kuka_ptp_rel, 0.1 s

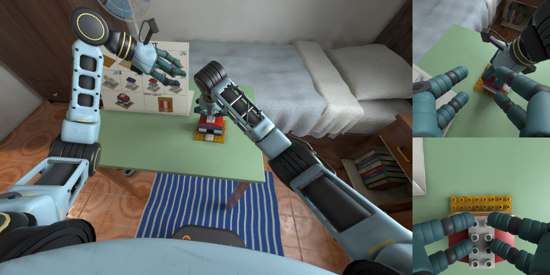R joints 56 -7 -49 71 21 -100 141, 571 39 814, 37 -2 -93, -3 -100 1, 12, tips 19 -14 109, 19 14 109, -19 18 111, -19 -18 111. L joints 47 28 -9 100 73 -97 64, 554 155 985, 35 -68 -64, -89 -46 0, 31, tips 19 24 131, 19 -23 131, -19 -24 131, -19 24 131. Torso joints 571. Base. Camera 126 10 1261, 58 7 -82, 12 -99 0

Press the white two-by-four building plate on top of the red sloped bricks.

R: PTP_REL {A1 -0.20, A2 -0.07, A3 -0.12, A4 -0.63, A5 -0.16, A6 0.70, A7 -0.11}
R: GRIP(11.8)
R: SET_ring({ring_x 0.0, ring_y 0.0, ring_z -1.0})
L: PTP_REL {A1 0.03, A2 -0.01, A3 -0.02, A4 -0.11, A5 -0.01, A6 0.02, A7 -0.06}
L: GRIP(31.6)
